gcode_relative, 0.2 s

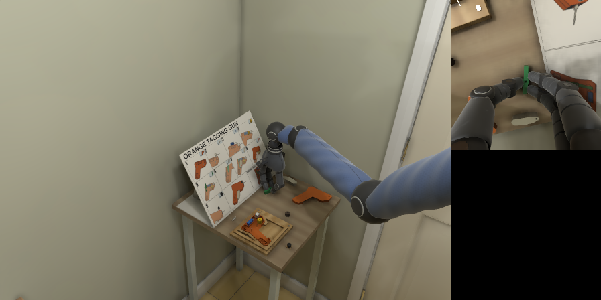R 647 -868 25, 2 0 -100, 78 -62 2, 7, tips 0 -17 177, 15 13 179, -15 13 178. Base. Camera 372 378 1056, 30 -78 -56, -94 -35 -1

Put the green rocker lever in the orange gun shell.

G91 G1 X0.4 Y-0.4 Z9.6 A0.0 B0.0 C0.0 S0.0
